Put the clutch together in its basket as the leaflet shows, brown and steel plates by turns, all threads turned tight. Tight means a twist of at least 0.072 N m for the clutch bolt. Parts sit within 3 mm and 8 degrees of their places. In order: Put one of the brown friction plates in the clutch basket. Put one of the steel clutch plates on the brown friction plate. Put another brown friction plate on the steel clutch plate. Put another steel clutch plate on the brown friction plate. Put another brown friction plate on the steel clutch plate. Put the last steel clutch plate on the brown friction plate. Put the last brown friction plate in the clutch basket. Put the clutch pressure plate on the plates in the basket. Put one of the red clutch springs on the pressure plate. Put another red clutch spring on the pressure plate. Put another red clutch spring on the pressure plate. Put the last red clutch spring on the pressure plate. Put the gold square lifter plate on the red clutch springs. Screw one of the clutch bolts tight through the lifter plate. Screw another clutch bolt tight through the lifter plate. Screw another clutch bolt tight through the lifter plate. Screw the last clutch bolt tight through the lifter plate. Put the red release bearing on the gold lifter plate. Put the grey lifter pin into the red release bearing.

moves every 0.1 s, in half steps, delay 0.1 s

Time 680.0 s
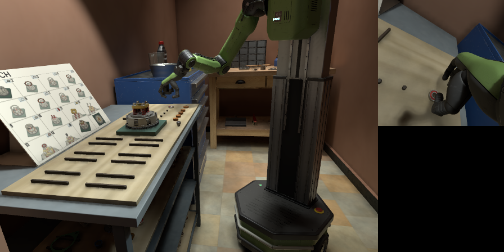C518 R471567552500600501410500544020t517523607i517571608m506543574r490540566e543530595

hold
R500502500500500500500
hold
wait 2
R500512500500494500500
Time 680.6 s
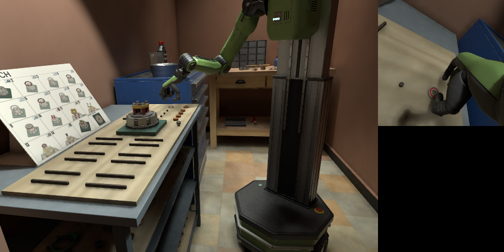C518 R471570553500600500410500544020t517523607i517571608m506543574r490540566e544530597

R500526500500488500500
R503534500500486500500
R502534499500486500500
R502526499500488500500
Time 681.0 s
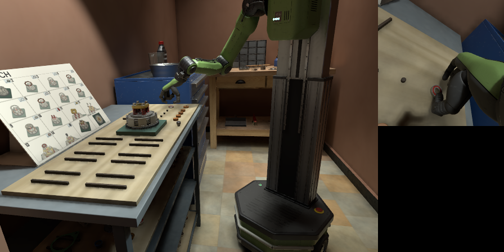C518 R472574553500600500408500538020t517523607i517571608m506543574r490540566e546530598

R500518500500492500500
hold
hold
R502500499
